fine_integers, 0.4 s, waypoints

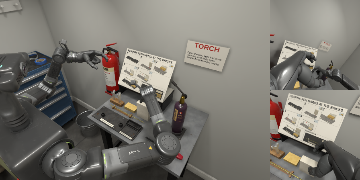R 605 -104 196, 5 41 -91, 100 3 7, 53, tips 15 14 124, 24 81 126, 6 82 125, -10 40 65, -21 39 59. L 458 84 466, 8 -92 -39, -99 -2 -17, 69, tips 15 -5 125, 23 -89 126, 6 -89 125, -10 -40 66, -21 -39 60. Base. Camera -57 -527 867, 64 48 -61, 58 -81 -2
60474,-10405,19607,-19677,-20665,-4941,5266,1496,1375,12443,2355,8123,12564,601,8160,12540,-987,4005,6535,-2142,3883,5930,45761,8443,46605,14696,-16088,11458,6875,1515,-523,12486,2345,-8868,12572,604,-8930,12533,-970,-4028,6632,-2149,-3928,5992,0,0,0

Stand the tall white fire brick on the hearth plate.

61427,-9645,18587,-19877,-19760,-4394,5353,1504,1209,12443,2340,8063,12563,603,8081,12537,-988,4008,6649,-2109,3879,5953,47048,7723,32212,17085,-19641,10065,6961,1529,-406,12485,2355,-8900,12571,604,-8973,12533,-974,-4031,6650,-2128,-3939,5963,11,-13,0
